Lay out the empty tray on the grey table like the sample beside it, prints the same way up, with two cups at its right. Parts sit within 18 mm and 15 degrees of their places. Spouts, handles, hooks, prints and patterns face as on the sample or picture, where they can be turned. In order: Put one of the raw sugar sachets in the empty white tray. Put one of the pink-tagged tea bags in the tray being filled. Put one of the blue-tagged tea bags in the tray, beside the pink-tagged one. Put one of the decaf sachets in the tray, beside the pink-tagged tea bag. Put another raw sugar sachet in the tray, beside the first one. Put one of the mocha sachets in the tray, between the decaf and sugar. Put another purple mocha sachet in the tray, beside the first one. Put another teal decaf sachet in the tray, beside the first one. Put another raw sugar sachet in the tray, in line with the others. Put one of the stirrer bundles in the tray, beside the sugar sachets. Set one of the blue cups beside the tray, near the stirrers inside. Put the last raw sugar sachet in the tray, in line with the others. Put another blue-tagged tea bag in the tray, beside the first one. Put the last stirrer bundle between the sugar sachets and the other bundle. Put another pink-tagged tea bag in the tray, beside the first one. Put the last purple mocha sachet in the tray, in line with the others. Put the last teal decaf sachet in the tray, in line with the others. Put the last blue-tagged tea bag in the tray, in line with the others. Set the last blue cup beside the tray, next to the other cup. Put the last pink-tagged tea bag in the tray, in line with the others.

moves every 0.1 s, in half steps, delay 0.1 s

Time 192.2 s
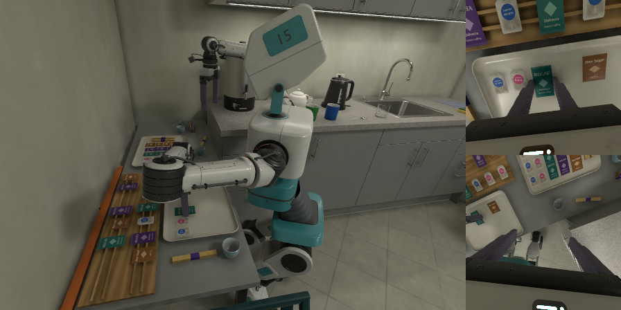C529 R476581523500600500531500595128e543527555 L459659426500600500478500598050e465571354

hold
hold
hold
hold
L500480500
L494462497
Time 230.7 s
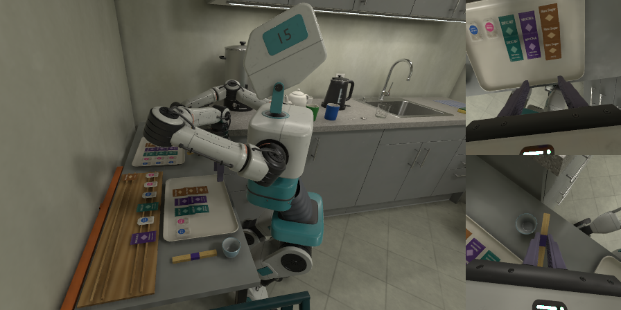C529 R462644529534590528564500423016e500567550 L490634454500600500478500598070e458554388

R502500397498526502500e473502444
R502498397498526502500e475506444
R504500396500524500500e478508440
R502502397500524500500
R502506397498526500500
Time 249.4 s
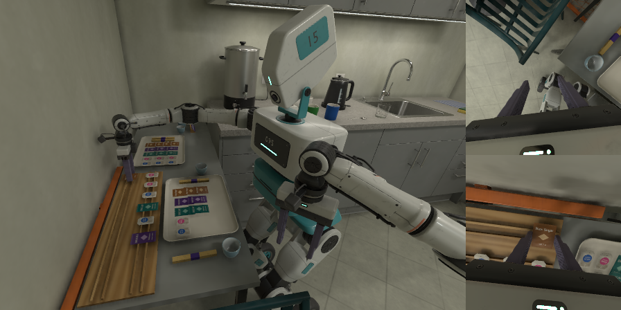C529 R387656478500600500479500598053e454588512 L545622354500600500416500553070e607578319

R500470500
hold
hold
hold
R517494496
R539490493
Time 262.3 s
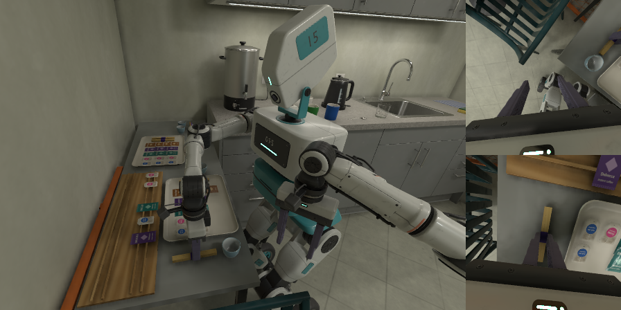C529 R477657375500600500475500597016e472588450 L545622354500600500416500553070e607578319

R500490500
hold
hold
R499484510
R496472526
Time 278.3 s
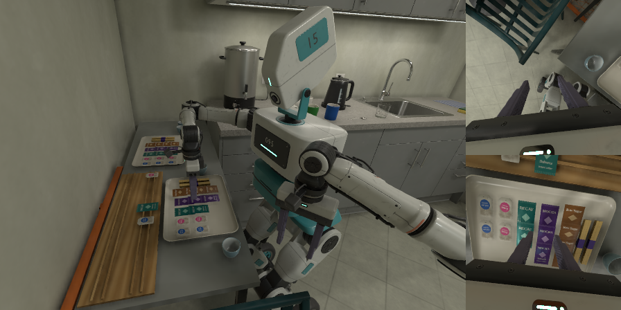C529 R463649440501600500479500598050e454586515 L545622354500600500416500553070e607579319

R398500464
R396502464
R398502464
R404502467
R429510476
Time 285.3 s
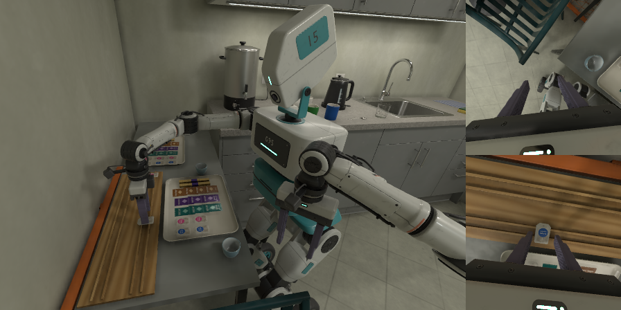C529 R427652409500600500477500597053e456586478 L545622354500600500416500554070e607578319

R500512498500502500500
R501522496
R500524498500502500500
R498518500
R500510500
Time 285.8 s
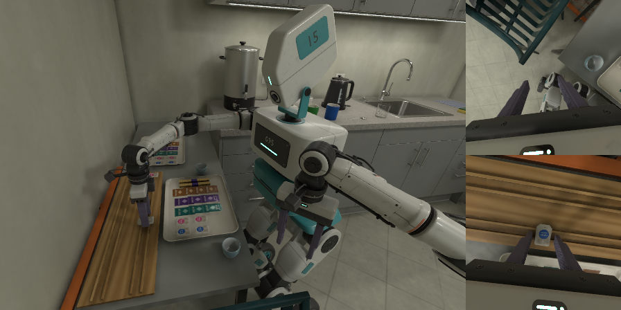C529 R427655408500600500478500598053e456588478 L545622354500600500416500553070e607578319

hold
hold
R500502500500500500483
hold
hold
hold
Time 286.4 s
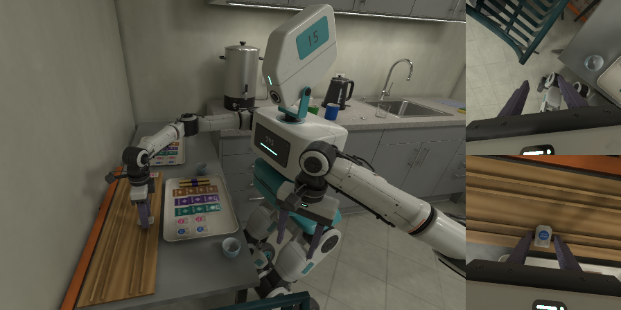C529 R427656408500600500479500598051e456589478 L545622354500600500416500553070e607578319

hold
hold
R500498500
R500480500500500500497
R500462500
R500470500
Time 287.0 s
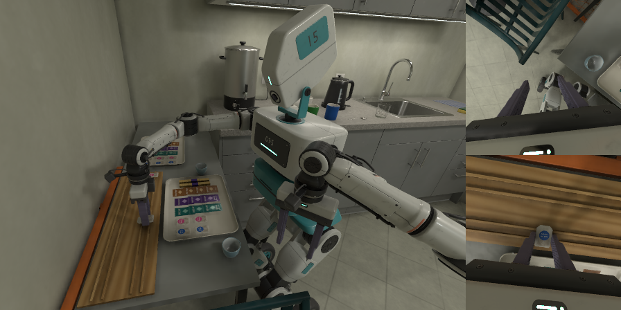C529 R427654408500600500479500598038e456588478 L545622354500600500416500553070e607578319

hold
hold
R514494500
R534488499
R561490498
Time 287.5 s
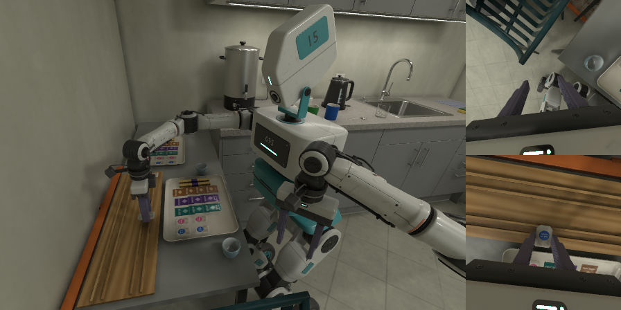C529 R429650408500600500479500598038e456586478 L545622354500600500416500553070e607578319

R583496497
R593500497
R597500497
R599500497
R599500497e501496492
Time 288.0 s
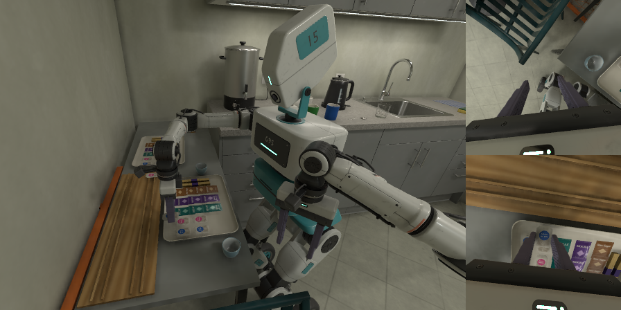C529 R453649408499600500479500598038e455585483 L545622354500600500416500553070e607578319

R599500497e504494486 Le500500500
R599502497e504498482
R599502497e507502475
R596500495500498498500e511500467
R589514496e511508467
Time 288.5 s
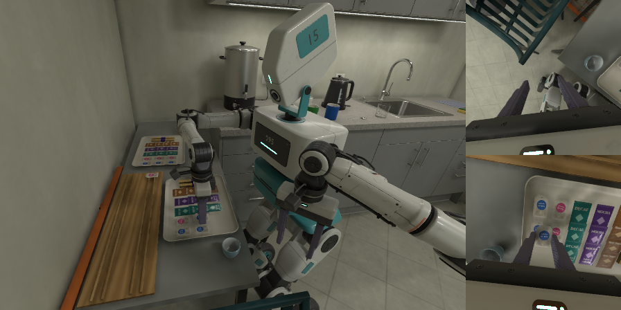C529 R481650406499600500478500598038e456584478 L545622354500600500416500554070e607578319

R577526498e513510467
R548536501
R518536498
R504528499
R500520500500500500504
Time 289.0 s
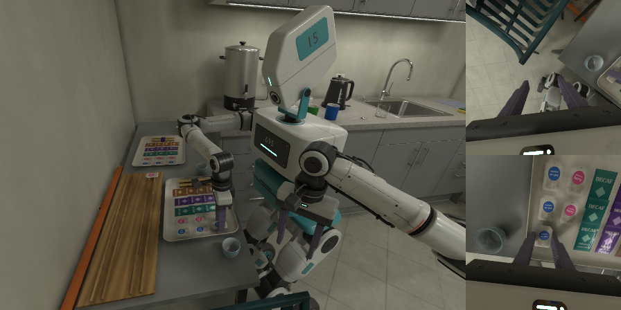C529 R495657406500600500478500598038e458588472 L545622354500600500415500553070e607579319

hold
R500502500
hold
hold
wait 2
R500482500
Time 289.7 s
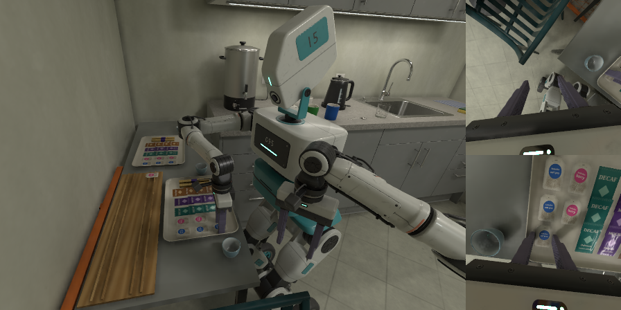C529 R495659406500600500478500598042e458589471 L545622354500600500416500553070e607579319

R499462496500500500538
R497448477
R498444453
R507458430
R520478416
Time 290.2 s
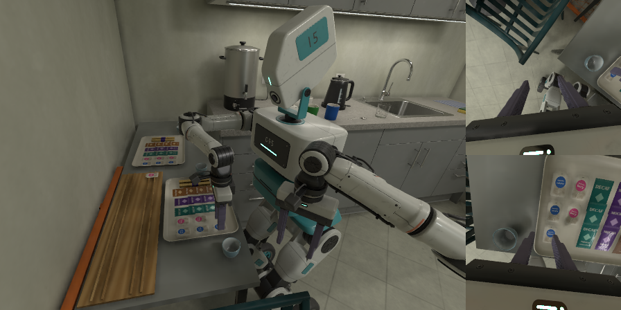C529 R494647399500600500478500598048e460584467 L545622354500600500415500553070e607579319

R534490416
R544498427498500500500
R543500449
R532500470
R516500484
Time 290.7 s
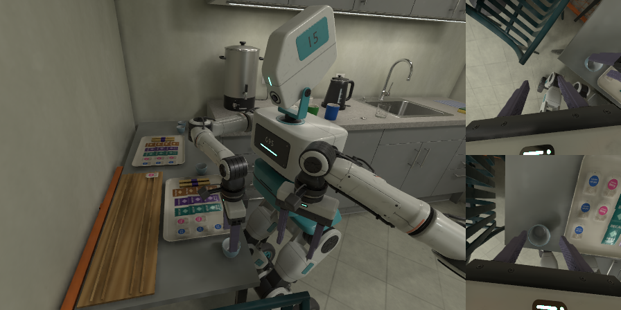C529 R504646380500600501478499598080e473582449 L545622354500600500416500553070e607579319

hold
hold
hold
R500512500
R502524500
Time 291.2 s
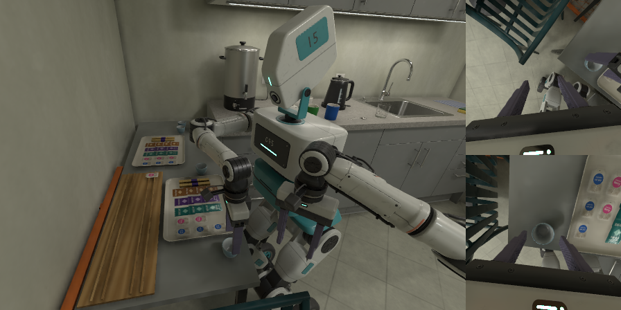C529 R505646379500600500478500598080e474582447 L545622354500600500416500553070e607579319

R500532500
R500536500
R500530500
R500520500
R500510500
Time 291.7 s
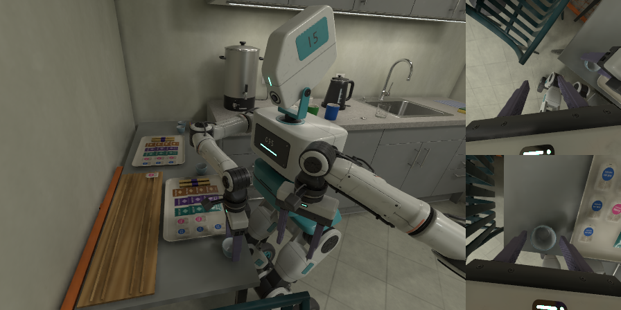C529 R506654379500600500478500598080e474586447 L545622354500600500416500553070e607579319

hold
hold
R500500500500500500475
hold
hold
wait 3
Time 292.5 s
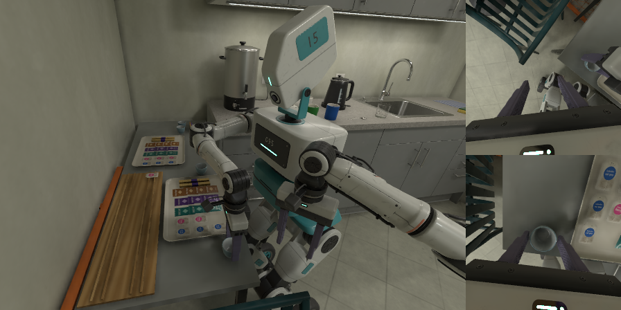C529 R506655379500600500478500598059e474586447 L545622354500600500416500553070e607579319

R500498500500500500494
R500492500
R500482500
R500472500
R500466500
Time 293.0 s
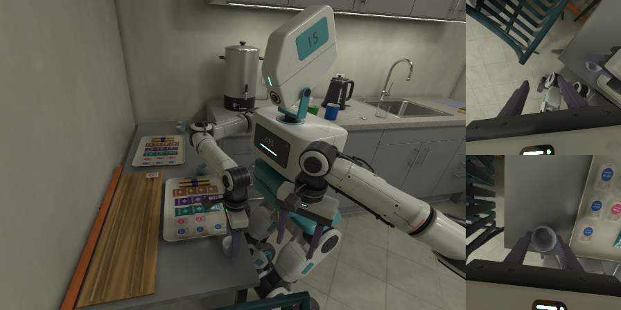C529 R506652379500600500478500598058e474585447 L545622354500600500416500553070e607579319

R500478500
hold
R500500500
hold
R500498502
R494486511
R487474524
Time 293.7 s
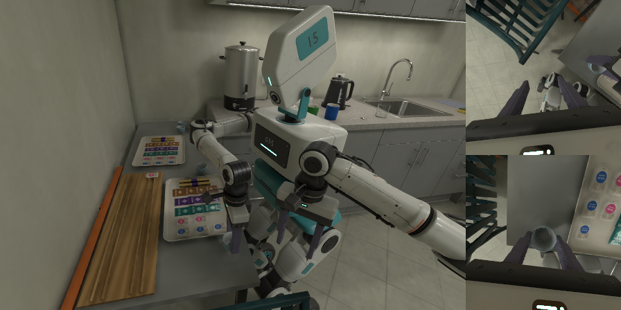C529 R506648379500600500478500598058e474583447 L545622354500600500416500553070e607579319

R473480551
R461490575
R454496589
R453500592
R453502592
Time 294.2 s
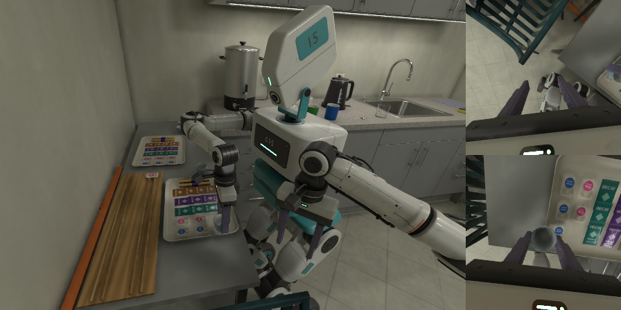C529 R496644397500600499478501598058e463581462 L545622354500600500416500553070e607579319

R453502592
R453500594
R453500594
R453500592
R451500592
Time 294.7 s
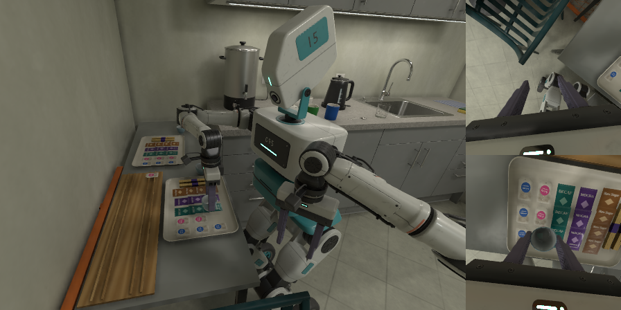C529 R483644423500600499478501598058e454583490 L545622354500600500416500553070e607579319

R451500592
R453500592
R453500591
R453500591
R453500592e535498602
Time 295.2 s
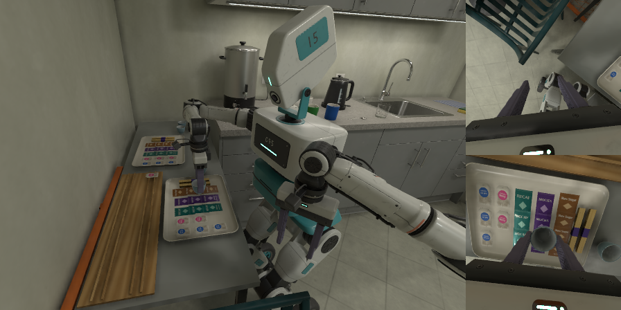C529 R470644449500600499478501598058e455585520 L545622354500600500416500553070e607579319

R453500592
R453500592
R453500592
R453500591
R454502589
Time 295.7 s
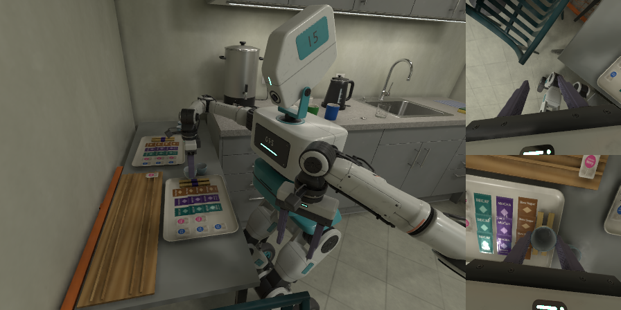C529 R457644475500600499478501598058e468586547 L545622354500600500416500554070e607579319

R454512585
R459526575
R476536545
R492540517
R498532502
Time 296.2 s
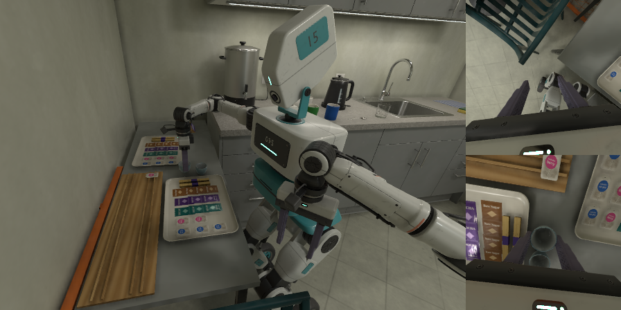C529 R448651493500600500478500598058e481587560 L545622354500600500415500553070e607579319

R500522500500500500510
R502510498500500500509
hold
hold
hold
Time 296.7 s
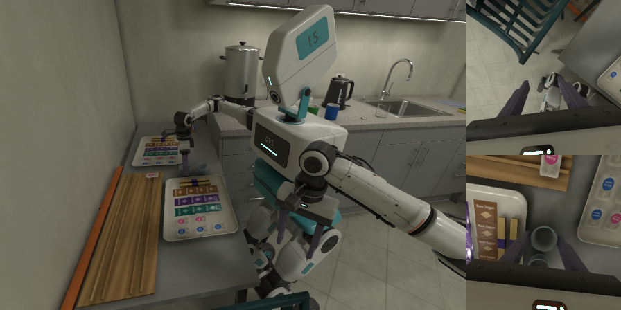C529 R448655493500600500478500598067e481588560 L545622354500600500416500553070e607579319

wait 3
R500480500
R496458499
R480440495
R457436488500500500486
R430458480e459486460 Le500500500
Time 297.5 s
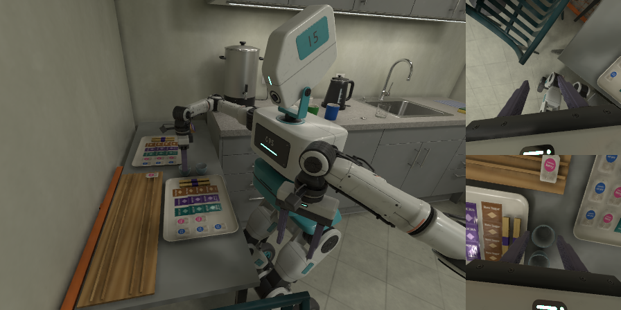C529 R446647492500600500478500598067e480587559 L545622354500600500416500553070e607579319

R411486474e452486449
R401500470e450492441
R401508470e454504441
R409524473500502502500e459510442
R420542479e471512450
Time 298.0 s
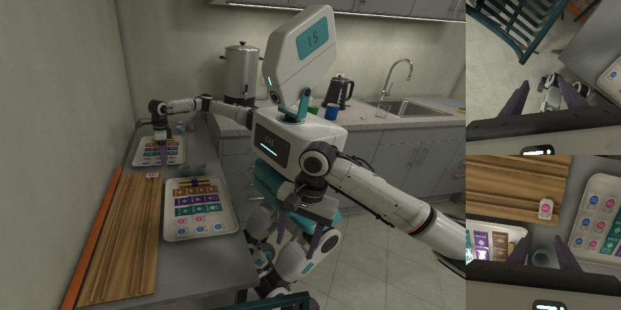C529 R423641485501600500478501598053e467585545 L545622354500600500415500553070e607578319

R447548487e482512467
R476544495
R492528499
hold
hold
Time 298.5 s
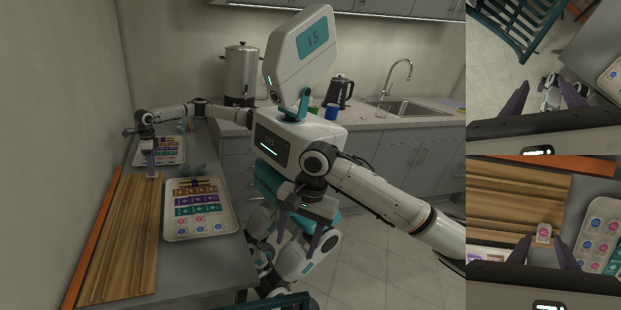C529 R411651482501600500479501598053e462588537 L545622354500600500416500553070e607578319

hold
R500510500
R500522500
R500524500
R500518500
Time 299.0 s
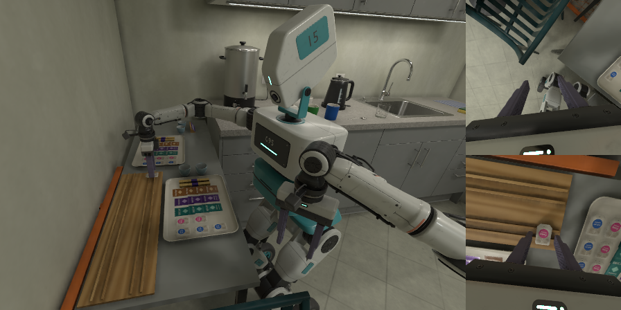C529 R411654482500600500479500598053e462589537 L545622354500600500416500553070e607578319

R502510500
R500504500
hold
R500502500500500500483
hold
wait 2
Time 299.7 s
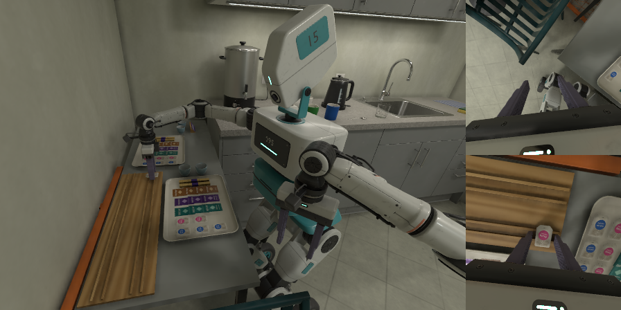C529 R411656482500600500479500598053e462590537 L545622354500600500416500553070e607578319

hold
hold
R500498500
R500480500500500500497
R500462500
R500470500
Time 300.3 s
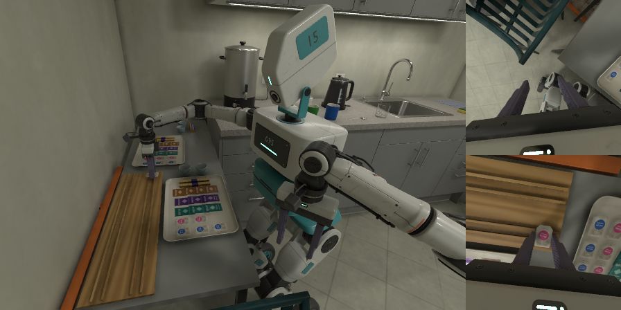C529 R411655482500600500479500598038e462589537 L545622354500600500416500553070e607578319

hold
hold
hold
R516494488
R534488474
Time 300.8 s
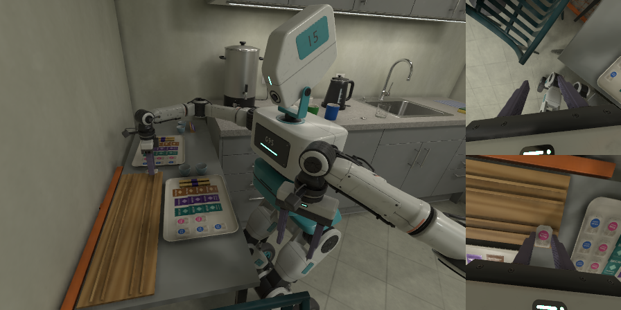C529 R411651482500600500479500598038e462588537 L545622354500600500416500553070e607578319

R556490457
R575498442500498500500
R586502435
R588500433500500500500e489494480
R586500433
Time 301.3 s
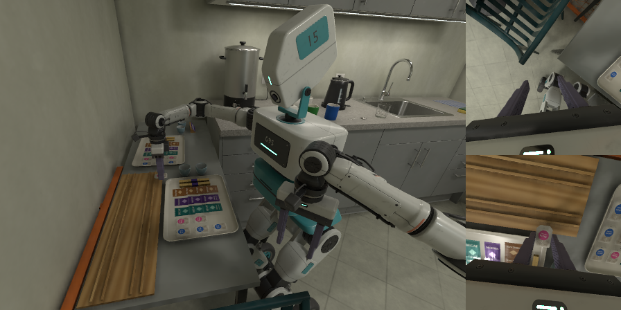C529 R427649469500600500478500598038e461588536 L545622354500600500416500553070e607578319

R586500433
R588500433
R588500433
R586500433
R586500433
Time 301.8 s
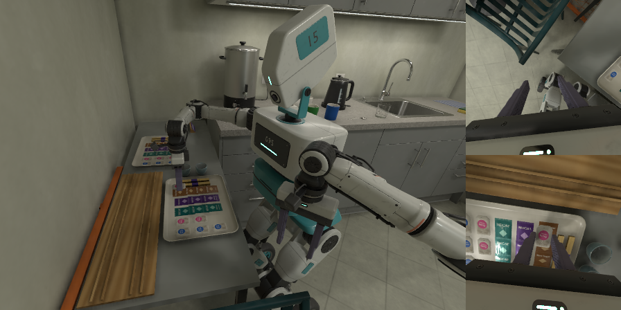C529 R451649451499600500478499598038e457588525 L545622354500600500416500553070e607578319

R588500433
R588500433e487494417
R586500433
R586502433
R584508435
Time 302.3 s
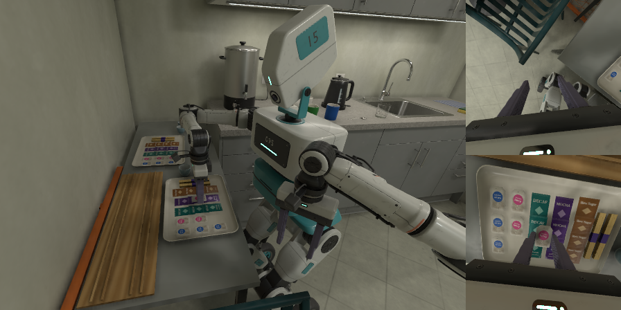C529 R475649432499600501478499598038e453587503 L545622354500600500416500553070e607579319

R577518440
R552532461
R523542481
R507536495
R502522498498498498504
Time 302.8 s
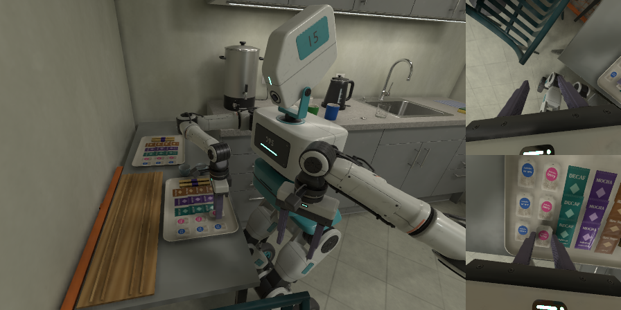C529 R492656419499600501478499598038e455591484 L545622354500600500416500553070e607579319

R500510500
R498502500500500500500
hold
R500500500
hold
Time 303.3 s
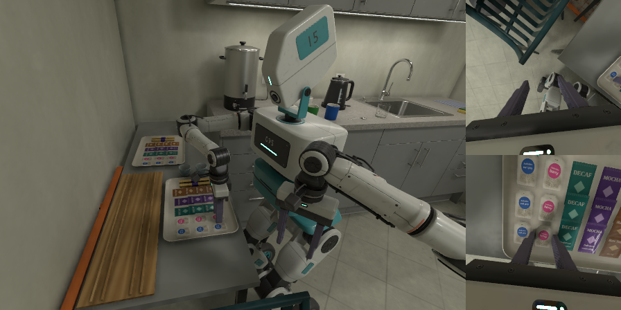C529 R492659419500600500478500597042e455592484 L545622354500600500416500553070e607579319

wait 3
R500480500
R502456502500500500540
R511432508500500500540
R523416511500500500540
R530410514500500500540
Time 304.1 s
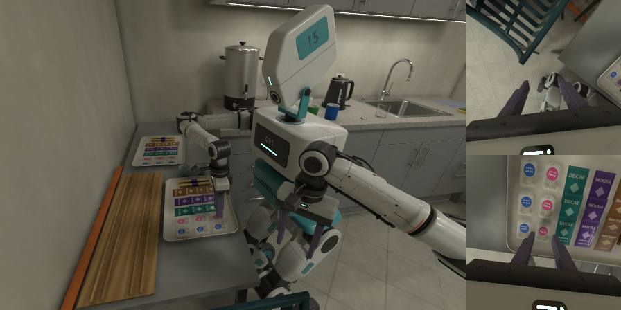C529 R493650419500600500478500598042e454588484 L545622354500600500416500553070e607579319

R532414516502500500540
R528434516502500500528
R521456511
R509478505
hold
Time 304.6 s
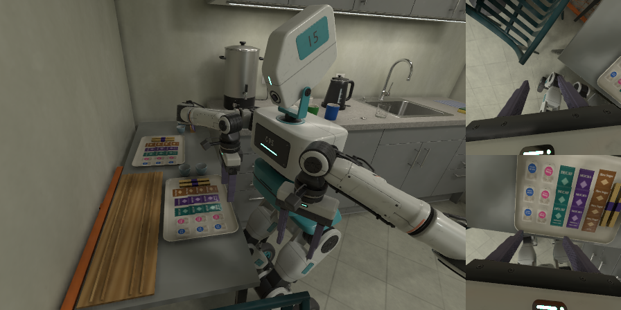C529 R501630423499600500478500598100e456576482 L545622354500600500416500553070e607579319

R500500500
hold
hold
hold
hold
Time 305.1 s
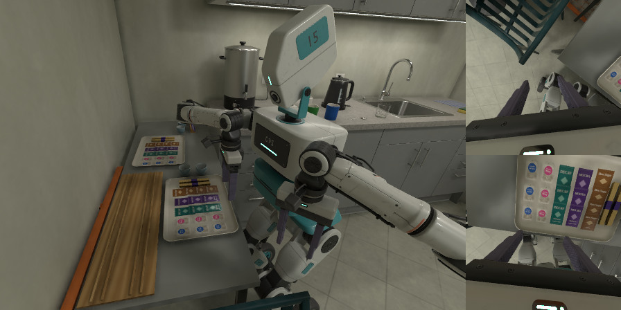C529 R501629423500600500478500598100e456576481 L545622354500600500416500553070e607579319

hold
hold
hold
hold
hold
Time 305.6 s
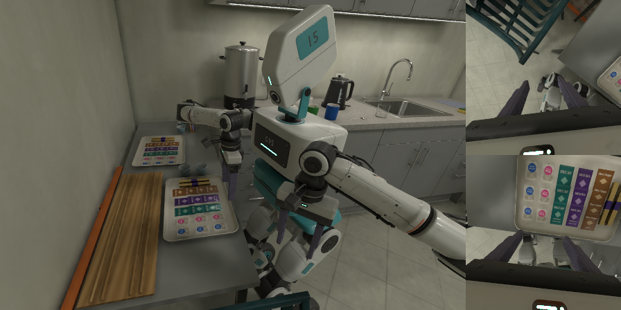C529 R501629423500600500478500598100e456576481 L545622354500600500416500553070e607579319

done
